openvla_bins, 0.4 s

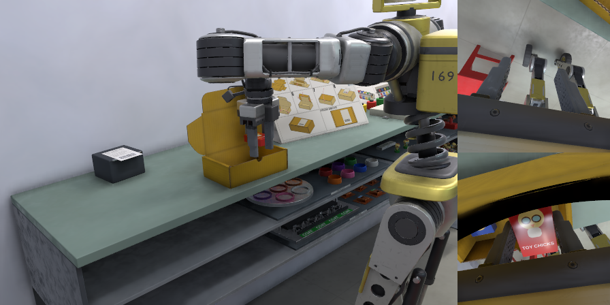R 89 -46 1360, 7 95 32, 81 -24 54, 48. L 84 -11 1137, 7 95 31, 60 -29 74, 60. Base. Camera 487, -7 -95 -31

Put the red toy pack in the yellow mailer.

130 164 140 128 128 128 99 128 128 128 128 128 128 139 128 128 128
